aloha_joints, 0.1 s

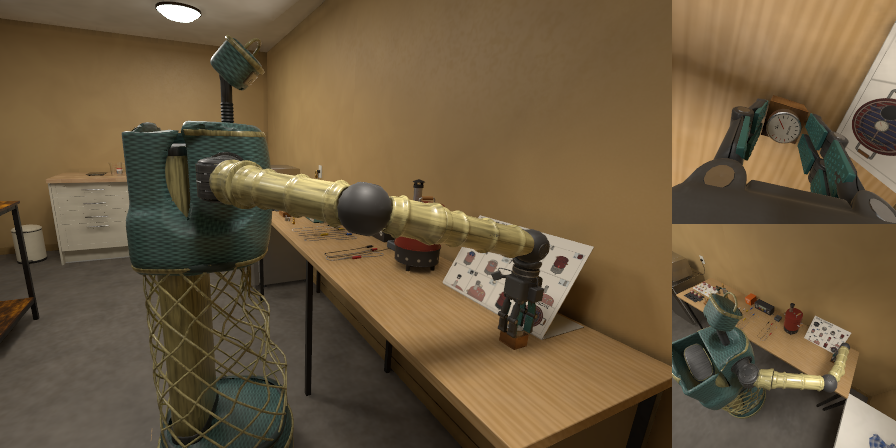R joints 90 46 74 64 -83 -76 -93, 913 -464 56, 0 0 -100, 93 36 0, 52. Torso joints 721. Base. Camera 343 -1286 545, 7 97 -24, 100 -7 3
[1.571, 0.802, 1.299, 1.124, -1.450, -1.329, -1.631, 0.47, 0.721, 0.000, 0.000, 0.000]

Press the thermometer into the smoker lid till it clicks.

[1.571, 0.801, 1.299, 1.122, -1.449, -1.329, -1.632, 0.21, 0.721, 0.000, 0.000, 0.000]
